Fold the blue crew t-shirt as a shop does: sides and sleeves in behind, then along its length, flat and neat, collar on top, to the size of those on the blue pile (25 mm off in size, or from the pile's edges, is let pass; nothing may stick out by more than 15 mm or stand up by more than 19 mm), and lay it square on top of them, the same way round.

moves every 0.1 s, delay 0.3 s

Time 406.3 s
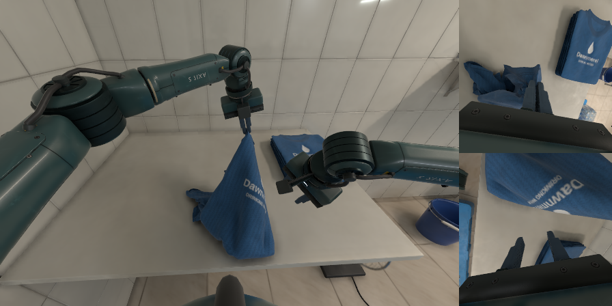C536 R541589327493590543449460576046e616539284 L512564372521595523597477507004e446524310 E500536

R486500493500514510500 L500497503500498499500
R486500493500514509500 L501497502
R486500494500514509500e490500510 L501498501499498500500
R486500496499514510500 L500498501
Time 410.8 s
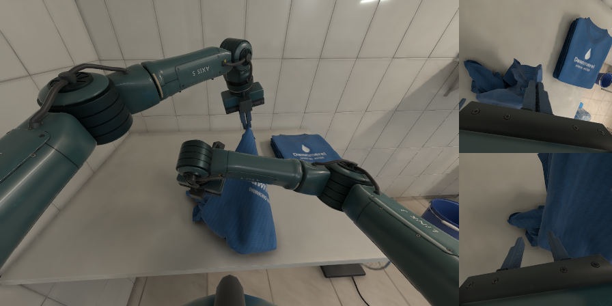C536 R482599336499591542597512478046e556563310 L512561374520595524596477513004e448523309 E500536

R506500495 L506500495 B505506500
R508500494 L508500494 B506508500
R509500493 L509499493 B507509500
R510500492 L510499492 B508510500
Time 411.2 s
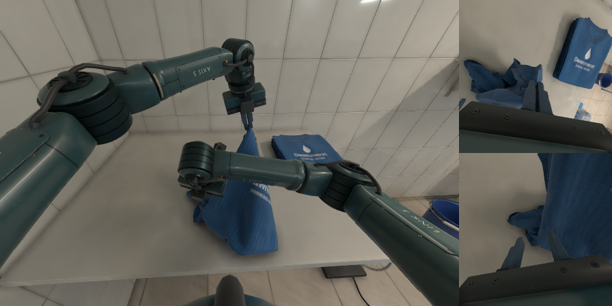C536 R484599335498591542597512478046e558564310 L514561372520595524596477513004e448523309 E500536

R511500492 L511500491e504496499 B509511500
R511500491 L512500490e503495498 B510512500
R512500490 L511499490 B510512500
R512501490 L512500490 B510512500
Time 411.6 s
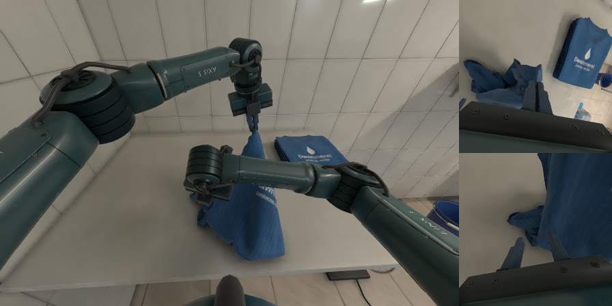C536 R488599331498590543597512478046e562565309 L519562368520595524596477513004e450522309 E500536

R512500490 L512500490 B510511500
R511500491 L511500491 B509511501
R510500492 L510500492 B508510501
R509500492 L509499492 B508510500
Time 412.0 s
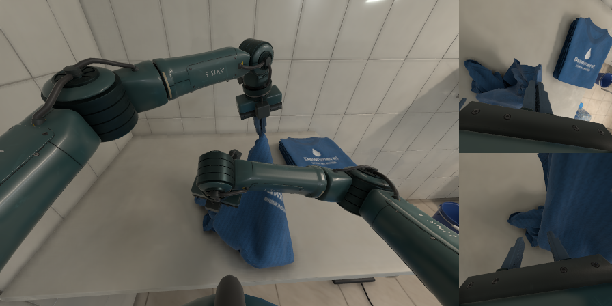C536 R494599327498590543597512478046e567566308 L524562364520595524596477513004e452521308 E500536

R508500493 L509499493 B507508500
R507500495 L507500494 B506507500
R505500495 L505500495 B504505500
R503500497 L503500497 B503503500
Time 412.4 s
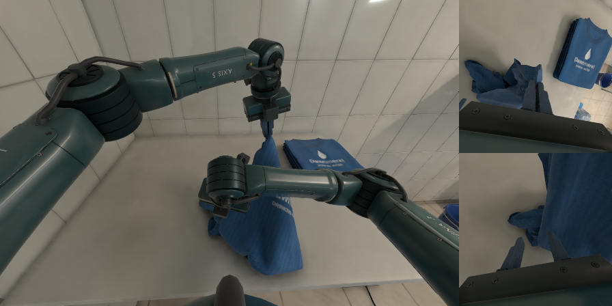C536 R498599324499590543597512478046e571566307 L528562361520595524596477513004e454520308 E500536

R502500498 L502500499 B501502500
hold
hold
hold
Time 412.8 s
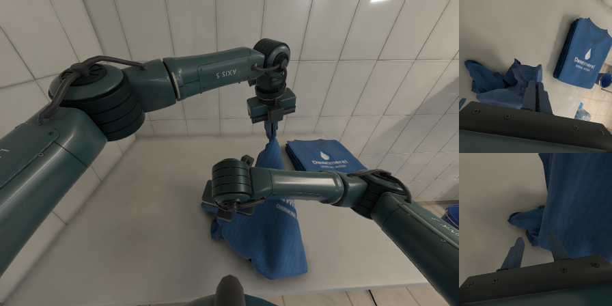C536 R499599322499591542597512478046e572567307 L530562359520595524596477513004e455520308 E500536

L500500500
hold
hold
hold
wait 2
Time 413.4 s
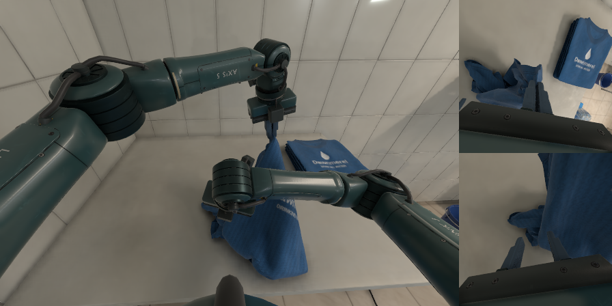C536 R499599322499591542597512478046e572567307 L530562359520595524596477513004e455520308 E500536

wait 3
R498501502499501500500
R495502504e496493503
R493503506499502500500e494491504
R492503508499503500500e492491504
R490505508498503500500e490488505
R489505509498503500500e490487505
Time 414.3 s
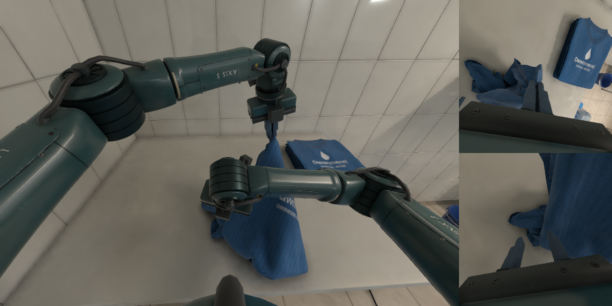C536 R498600324500591541596512476046e571565308 L530562359520595524596477513004e455520308 E500536

R489506510497504500500e488492504
R489507511497504500500
R489508511497504500500
R489508511498504500500
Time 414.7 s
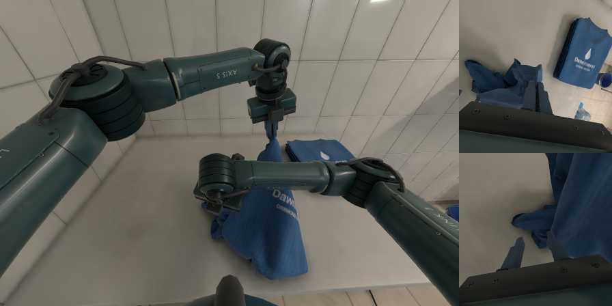C536 R493602328502592538595510470046e566560310 L530562359520595524596477513004e455520308 E500536

R489509512498504500500
R489510512497504499500
R489510512497504499500
R490510512497505500500
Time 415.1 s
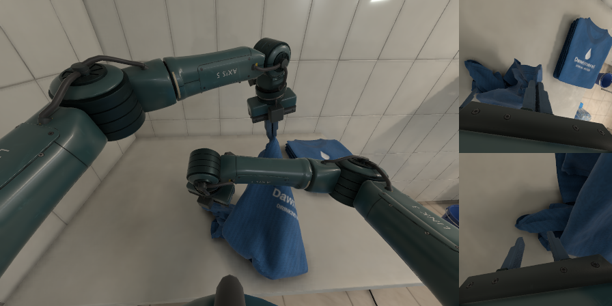C536 R488606333505594534593509464046e560561310 L530561359520595524596477513004e455520308 E500536

R491511511497504500500
R492511511498503499500
R493511510498503499500
R493512510497503500500
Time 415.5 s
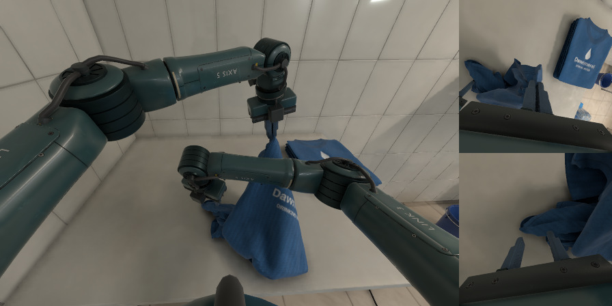C536 R484611338508595529590506457046e553562310 L530562359520595524596477513004e455520308 E500536

R494512509497503500500
R495511508498503499500
R496510508498503499500
R496510507
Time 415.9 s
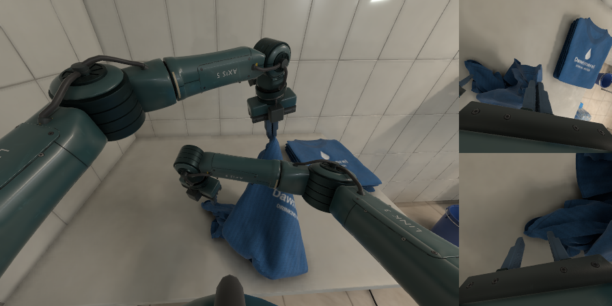C536 R481616343510596524588503453046e547564309 L530562359520595524596477513004e455520308 E500536

R497508505499501500500
R498506504499501500500
R499503503
hold
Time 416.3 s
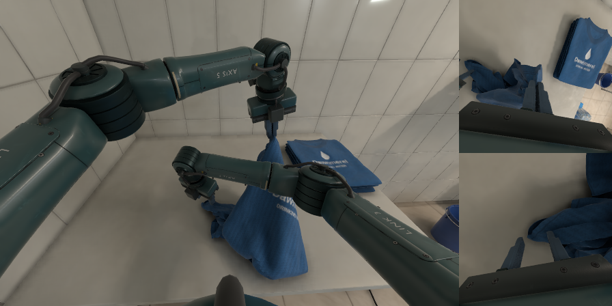C536 R479620345512597522587501450046e543565308 L530562359520595524596477513004e455520308 E500536

hold
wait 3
R500503500500501499500
R500505499
R499508499499501498500
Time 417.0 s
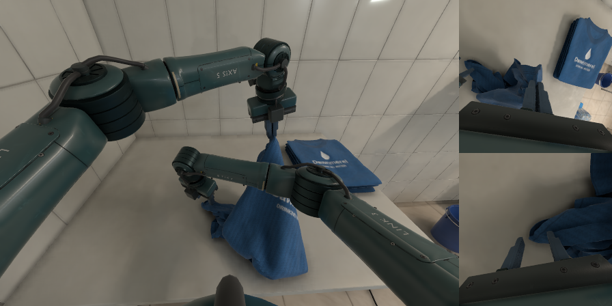C536 R479621346512597521586500450046e542565308 L530562359520595524596477513004e455520308 E500536

R499509499
R499510499499500498500
R500509499499500498500
R500508499499501498500
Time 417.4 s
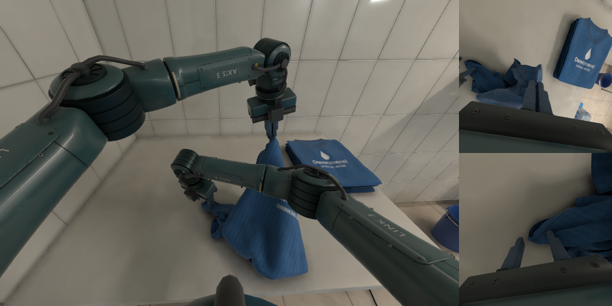C536 R479624346514597520586498448046e540566307 L530562359520595524596477513004e455520308 E500536

R500506499
hold
R500501500
hold
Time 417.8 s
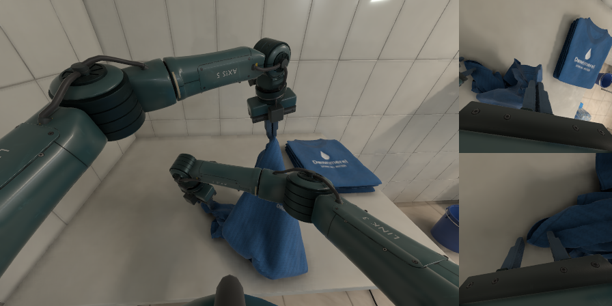C536 R479627345517597518585495448046e538567306 L530562359520595524596477513004e455520308 E500536

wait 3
R500502501
R500503501
R501503500
R501503500
R501504501
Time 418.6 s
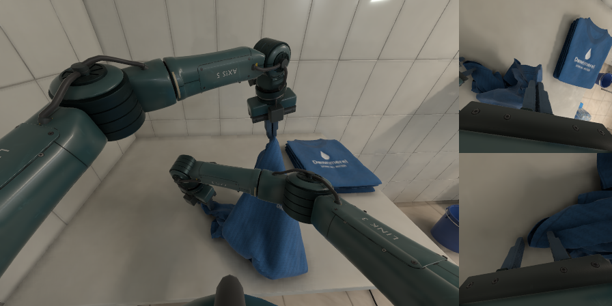C536 R479628346517597518585495448046e537567306 L530562359520595524596477513004e455520308 E500536

R500504501
R500503501
R500504501
hold
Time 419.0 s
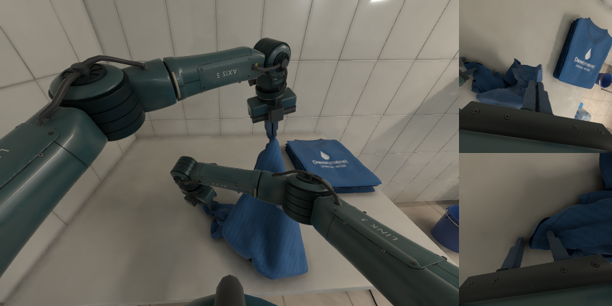C536 R479630346517597518585495448046e537568306 L530562359520595524596477513004e455520308 E500536

hold
hold
hold
R501503500500500500494
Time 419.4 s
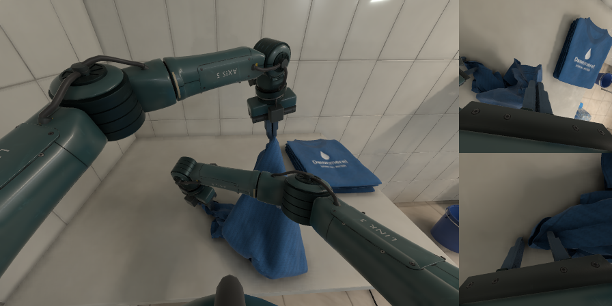C536 R479630346518597518585494448046e537568306 L530562359520595524596477513004e455520308 E500536

hold
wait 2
R499503501500500501494
hold
R499503501500500501493
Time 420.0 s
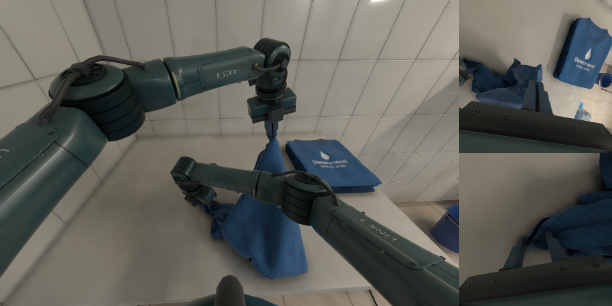C536 R479630346518597518585494448040e537568306 L530561359520595524596477513004e455520308 E500536

hold
R500503500
hold
R500503500500500501494
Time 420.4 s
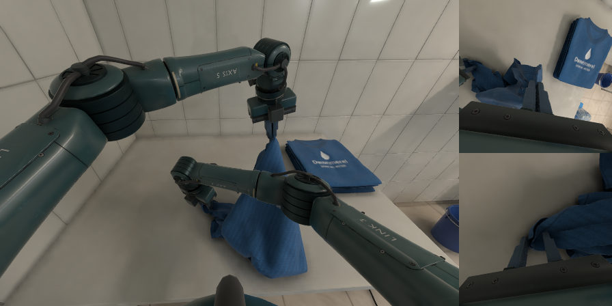C536 R479630346518597518585494447027e537568306 L530561359520595524596477513004e455520308 E500536

hold
hold
hold
R499503500500500500494
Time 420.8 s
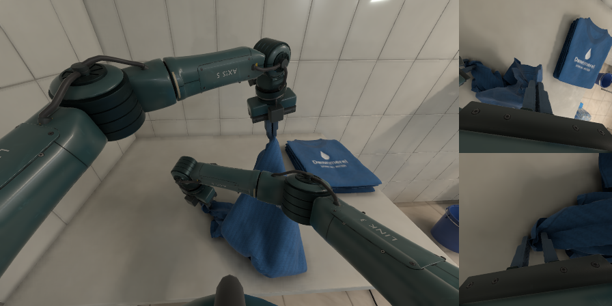C536 R479630346517597518585494447022e537568306 L530561359520595524596477513004e455520308 E500536

hold
hold
hold
R500504500500499501494
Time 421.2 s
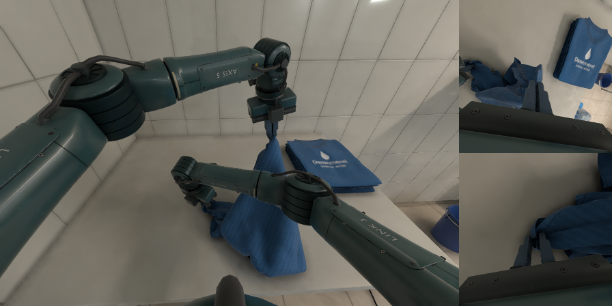C536 R479630346518597518585494447016e537568306 L530561359520595524596477513004e455520308 E500536

hold
R500503500500500500500
hold
R500503501500500500497
hold
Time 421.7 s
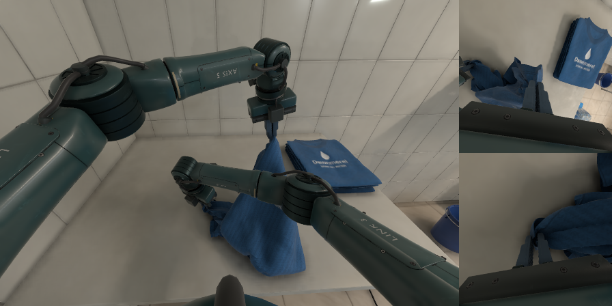C536 R479630346517597518585494448011e537568306 L530561359520595524596477513004e455520308 E500536

R500503500
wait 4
R500504500
hold
R500503500
hold
hold
hold
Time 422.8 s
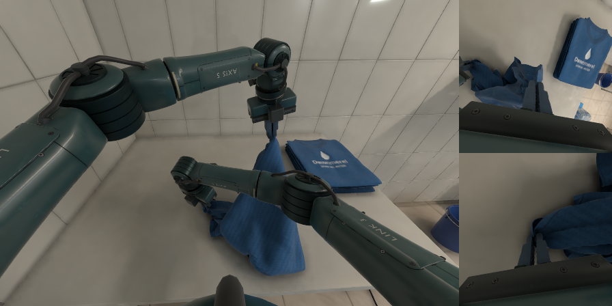C536 R479630346518597518585494448006e537568306 L530561359520595524596477513004e455520308 E500536

hold
hold
hold
R500504500
hold
R500503500
hold
hold
hold
hold
hold
R500504500
hold
R500503500
hold
hold
hold
hold
hold
R500504500
hold
R500503500
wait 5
R500504500
hold
R500503500
hold
hold
hold
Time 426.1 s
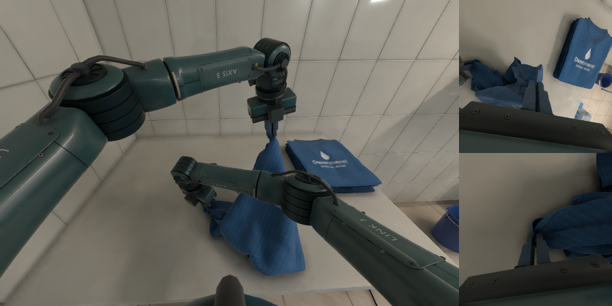C536 R479630346518597518585494448006e537568306 L530561359520595524596477513004e455520308 E500536

hold
hold
R500504500
hold
R500503500
hold
hold
hold
hold
hold
R500504500
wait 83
R500500500
hold
R500501501500500500495
hold
hold
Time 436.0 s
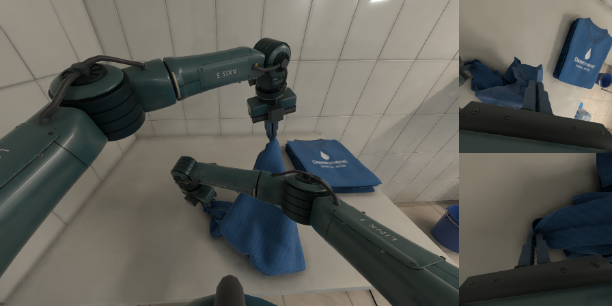C536 R479629346518597518585494448006e537568306 L530561359520595524596477513004e455520308 E500536

R500501500500500500506
hold
hold
R500501500500500500497
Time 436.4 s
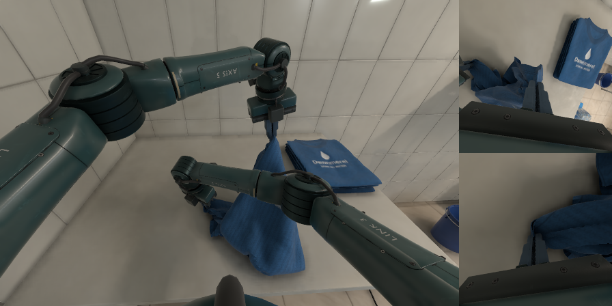C536 R479629346518597518585494448003e537568306 L530561359520595524596477513004e455520308 E500536

hold
R500501500500500500503
R500501500500500500495
hold
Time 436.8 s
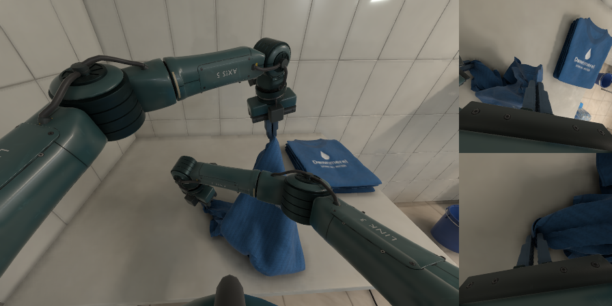C536 R479629346518597518585494448004e537568306 L530561359520595524596477513004e455520308 E500536

hold
hold
hold
hold
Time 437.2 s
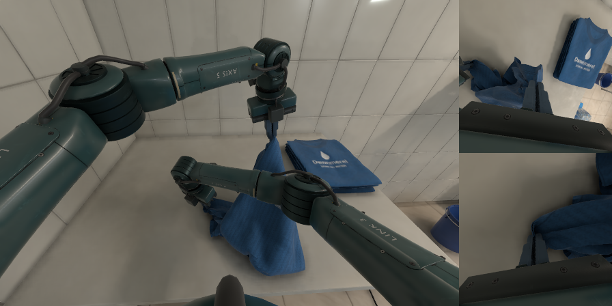C536 R479630346518597518585494448003e537568306 L530561359520595524596477513004e455520308 E500536

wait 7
R501498499501499501500 L500497501
R502495497502499502500 L500494502
R503492497502499503500 L500493502
R503490497502498502500 L500493502501499500500
R503489497502498501500 L499492503
R504489496502498501500 L498491503
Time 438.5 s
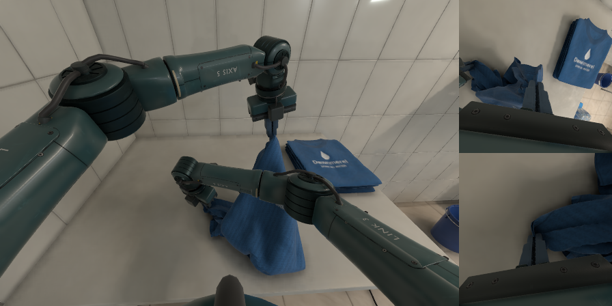C536 R480628345516597520586496449003e541567307 L529560360520595524596477513004e456519307 E500536

R505488496502497502500 L498492503500499499500
R505488496502496502500 L498492503
R506488496501496501500 L497491504501499499500
R506489496501496501500 L497491504501498499500
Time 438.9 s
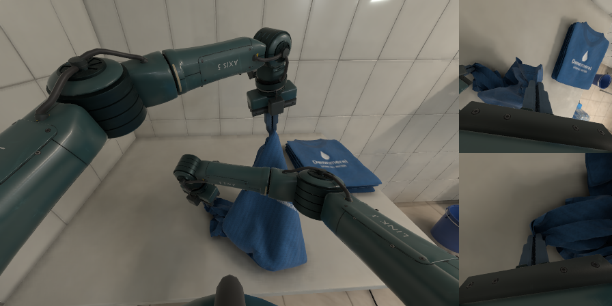C536 R481623344513596523587500451003e546566308 L529556361520595525596476514004e456518307 E500536

R506488495501496501500 L497492504
R507488495501496500500 L497492503501499500500
R507488495501495500500 L496492504501499500500
R508488495501495500500 L495492504500498499500
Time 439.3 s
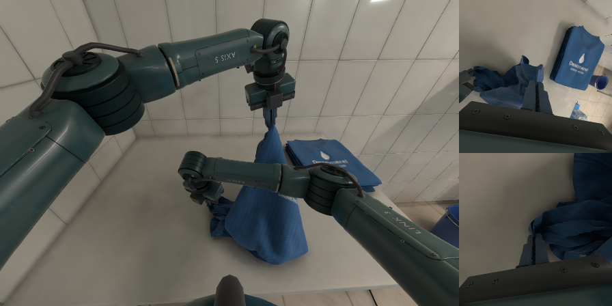C536 R484618342509596526590503457003e552564309 L528553363520594526596475516004e456516306 E500536

R508488494501495500500 L495492504500498499500
R509488494501494499500 L494492505501498500500
R511488493501493499500 L494492505501498500500
R512489492501492499500 L493492506501497499500
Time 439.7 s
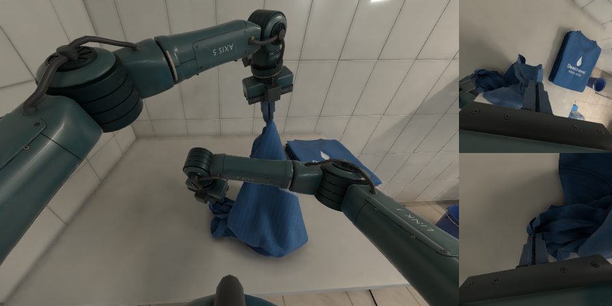C536 R487613339507596528593504463003e557562310 L526549364520594527595474517004e456515306 E500536

R513489492501491499500 L491492506501497499500
R513489492500490498500 L490492506500497499500
R514489491500490498500 L490493506500497499500
R515489491501489498500 L490493507501497499500
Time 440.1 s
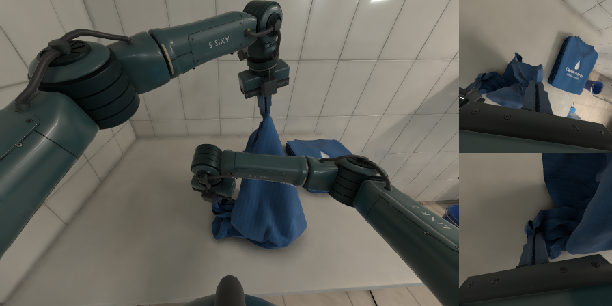C536 R492607336505595531597503474003e564559310 L523546366520593530594474520004e455514306 E500536

R516489492501488498500 L488493507501496499500
R516489493500488497500 L487493506501496499500
R515489493500487497500 L487493506501496499500
R515489494500487497500 L488493505501496499500
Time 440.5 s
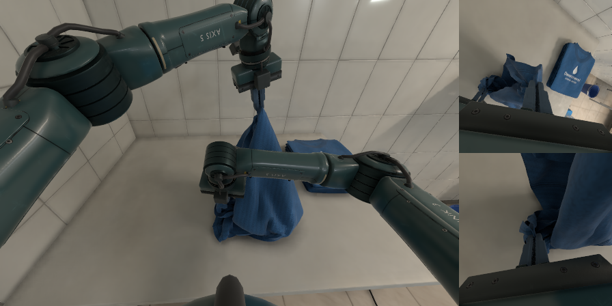C536 R498602332503595532600501490003e572556310 L518543369520593531593472524004e452513305 E500536

R516489495500487497500 L488493505501496500500
R516489496500487496500 L487494505501496500500
R516490497500486496500 L487494505501495499500
R516490498500486496500 L486494505501495499500
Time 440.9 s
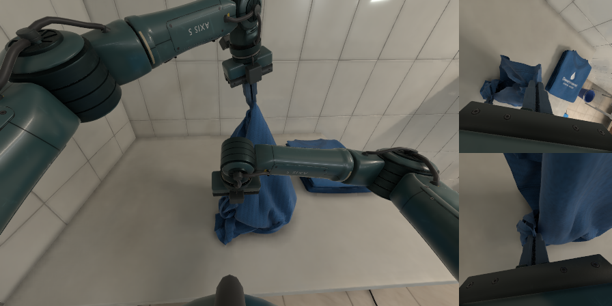C536 R505597330500594533599496509003e580553308 L513540372519592534591471529004e449511305 E500536

R516490497500485495500 L486495505501495499500
R517490497501485495500 L486495504501495499500
R517491498501484495500 L485494505501495499500
R517491498500484495500 L485494505501495499500
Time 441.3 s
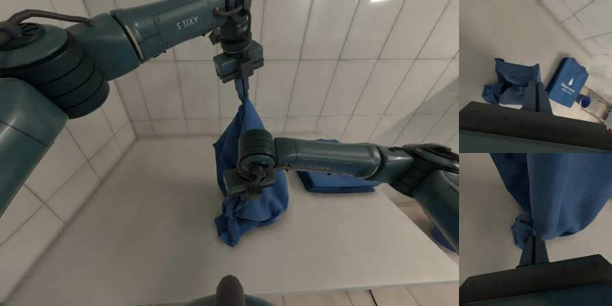C536 R512593328499595533595491530003e588549305 L507537374517591537589469535004e445510305 E500536

R517491498500484495500 L484495504501494499500
R516491499500483494500 L484495503501494499500
R516491499500483494500 L484495503501494499500
R516490500501483494500 L485496502501494499500
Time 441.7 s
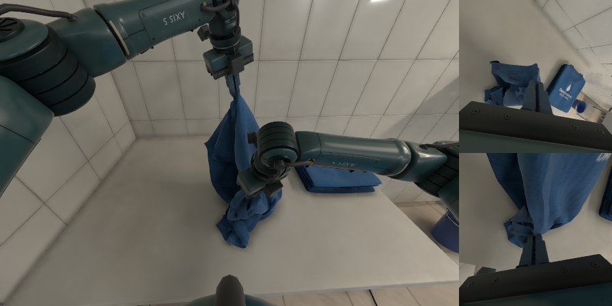C536 R520589327498594533584484552003e596546302 L500535376516591540585467541004e440509305 E500536

R515490500501484495500 L484496502501494499500
R514490500500484495500 L484495501501495499500
R514490500500484494500 L484495500501495499500
R513490501501484494500 L484495499501494499500
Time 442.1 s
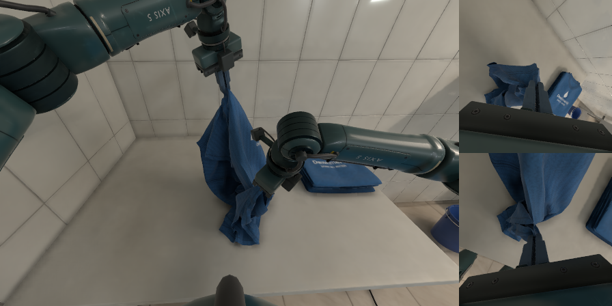C536 R527584327497594533566477571003e602543297 L493533377513590542581465548004e435508304 E500536

R513490502501484494500 L484495499501494499500
R513489502501484494500 L484496499501495499500
R512489503501485494500 L484497499501495499500
R511489504501485495500 L484496499501494499500
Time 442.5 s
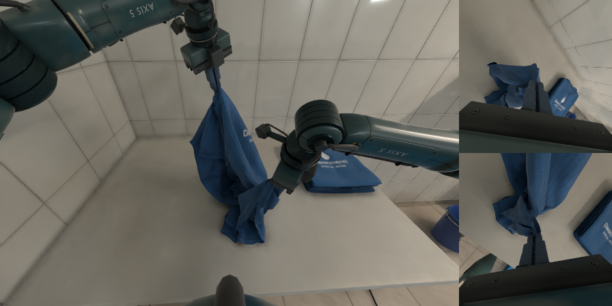C536 R533580327497594533545472585003e607540294 L486531377511589545576463554004e429507302 E500536

R511489504502485495500 L484496499501494499500
R511489504502485494500 L484496499501494499500
R511489505502485494500 L484496499501495499500
R510489505502486495500 L484497499501495499500
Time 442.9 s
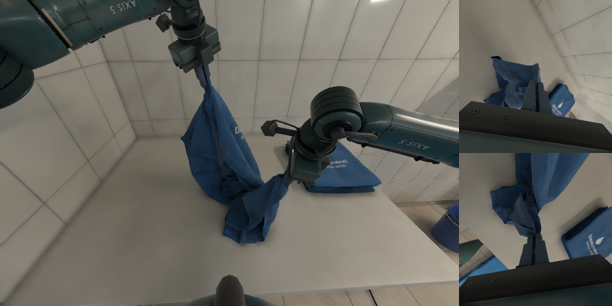C536 R538575328497594533522468592003e611538290 L479529376509588547571461559004e423506301 E500536

R509490505502487495500 L485497499501495499500
R509490506501487494500 L485497499501495499500
R509490506501487494500e504493495 L485497500501495499500
R508490506502487495500 L485497500501495499500
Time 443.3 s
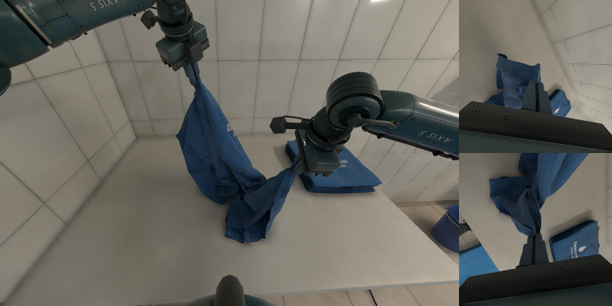C536 R543570330497593536499464593003e613537287 L472528376506587550565459564004e418506299 E500536

R508490506502487495500 L486497499501495499500
R507491506502488495500 L487497499501496498500
R507491506502489495500 L487497499501496498500
R507491505502489496500 L487497499500496499500
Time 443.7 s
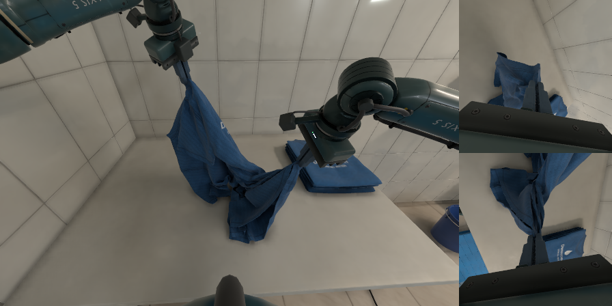C536 R546566333497593537478463590003e615534285 L466527376503586551560457568004e414506297 E500536

R506491505501490496500 L488498499500496499500e494496495
R505492505501491496500 L489498499501496499500
R503496503501494497500 L493499500
R501499501
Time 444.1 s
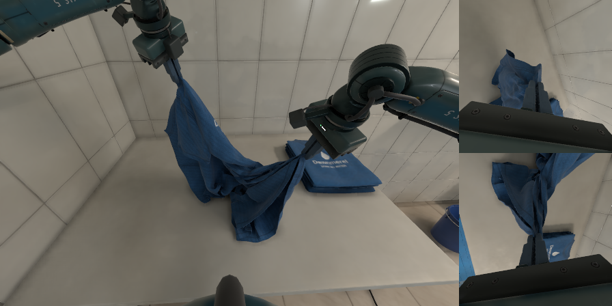C536 R550562335497592539460463584003e616533284 L460526375502585552555455571004e411505295 E500536

L500500500
hold
hold
hold
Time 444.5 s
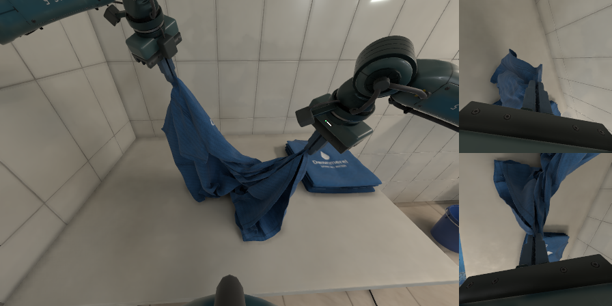C536 R551561337497592539453464581003e616533284 L458525375501585553553454572004e409505294 E500536

hold
hold
hold
hold
